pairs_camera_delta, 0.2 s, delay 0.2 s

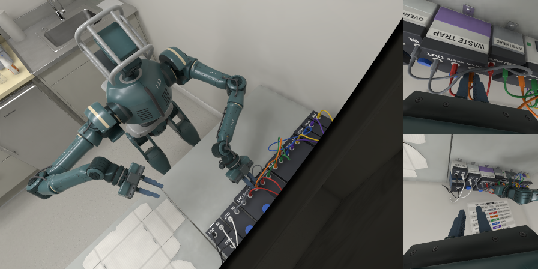R -154 197 776, 88 41 24, 26 -84 48, 25. L 217 208 909, 68 72 17, 66 -69 30, 11. Base. Camera 1039, -19 -53 -82

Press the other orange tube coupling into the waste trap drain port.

R: position x=+1 y=+1 z=+0 rotation rx=+0.1 ry=-0.1 rz=+0.0 | L: position x=+3 y=+17 z=+34 rotation rx=+2.8 ry=-2.8 rz=+1.1 grip=-11
